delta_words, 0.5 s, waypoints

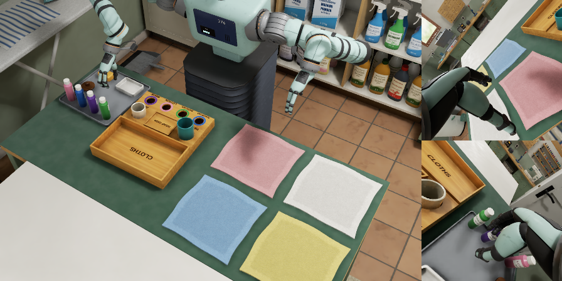R -406 1212 1405, 0 100 0, -52 0 -86, 40, tips 13 12 105, 18 65 105, 3 65 105. L 261 1097 1159, 0 100 0, 53 0 85, 81, tips 13 10 103, 18 -89 104, 3 -89 105. Base. Camera 1333, -1 74 67, 100 2 0

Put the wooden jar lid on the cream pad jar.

R left 115 down 24 away 88 tipaway 0 close 3t500502500i500500500m500499500 L right 0 tipaway 0 B500500500
